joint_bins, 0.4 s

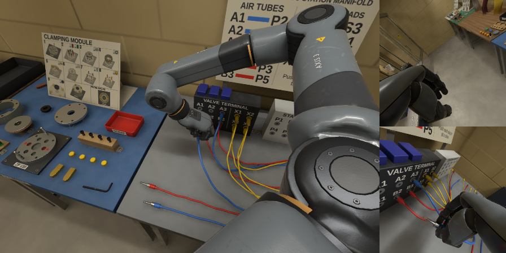R joints 85 74 -99 105 -90 101 -3, 424 -299 124, 6 -3 -100, -64 -77 -1, 7, tips 17 36 122, 25 59 124, 6 60 123, -14 43 57. L joints 117 146 -66 109 -94 111 -155, 246 524 510, 0 1 -100, -68 -73 -1, 22, tips 16 -28 124, 25 -66 124, 6 -66 124, -13 -40 66. Torso joints 716. Base. Head -35 48. Camera 114 -45 609, 55 -38 -74, -57 -82 0

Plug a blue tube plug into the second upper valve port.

118 131 127 98 140 126 132 0 128 128 128 128 128 128 128 128 128 128 128 128 128 128 128 128 128 128 128 59 128 128 128 128 128 128 128 128 128 128 128 128 128 128 128 128 128 128
